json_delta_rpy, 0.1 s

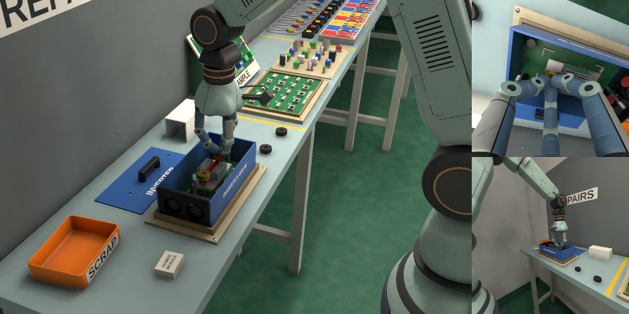R 406 -69 85, 0 0 -100, 22 98 0, 2, tips 0 -8 146, 8 5 146, -7 5 146. Base. Camera 48 700 613, 33 -77 -54, -92 -39 0

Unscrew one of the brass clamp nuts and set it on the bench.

{"arm": {"rotation": {"roll": 0.1, "pitch": -0.1, "yaw": 12.4}, "grip": 0.11, "thumb": {"thumb_x": 0.0, "thumb_y": -1.4, "thumb_z": 0.0}, "middle": {"middle_x": -1.3, "middle_y": -0.6, "middle_z": 0.1}}}
